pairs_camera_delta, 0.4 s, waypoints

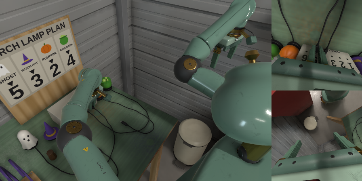R 371 -131 758, 2 72 69, -81 42 -41, 110. L -218 76 866, -18 60 78, -59 57 -57, 11. Base. Camera 1551, -2 -72 -69

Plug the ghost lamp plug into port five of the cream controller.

R: position x=+0 y=+0 z=+0 | L: position x=-12 y=-5 z=+5 rotation rx=+0.1 ry=-0.3 rz=+0.2 grip=-11 | base forward=+0 left=+0 turn_left=+0.0
